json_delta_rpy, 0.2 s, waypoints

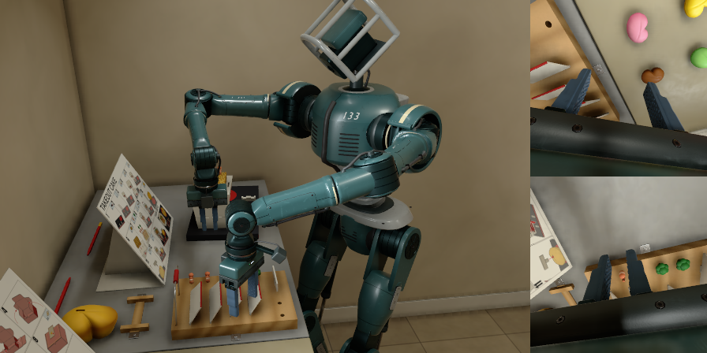R 448 -174 153, -1 0 -100, -80 59 1, 21. L 600 166 151, 0 -1 -100, 95 32 0, 68. Base. Camera 1170 904 836, -61 -70 -38, -75 66 -2

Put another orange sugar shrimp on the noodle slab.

{"right": {"position": {"x": 33.8, "y": 34.6, "z": -27.1}, "rotation": {"roll": 0.1, "pitch": -0.5, "yaw": 0.9}}, "left": {"position": {"x": -0.1, "y": 0.0, "z": -0.1}}, "base": {"forward": -0.2, "left": -0.2, "turn_left": 0.0}}
